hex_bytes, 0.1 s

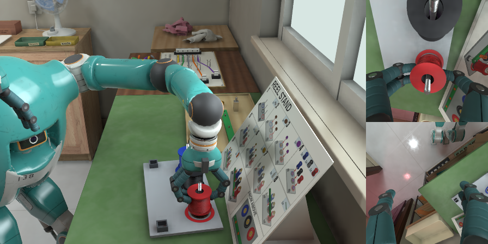R -353 348 617, 0 100 0, 54 0 84, 126, tips 0 -75 146, 12 74 147, -12 74 147. L 28 576 717, -7 100 -1, 99 7 15, 42, tips 0 33 132, 12 -26 132, -12 -26 132. Base. Camera 628, -1 46 89, 100 2 0

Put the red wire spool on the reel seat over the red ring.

800800800800800800000800800800800800800800800800800800800800800800C8A8008168118007E580E8007E9807800800800
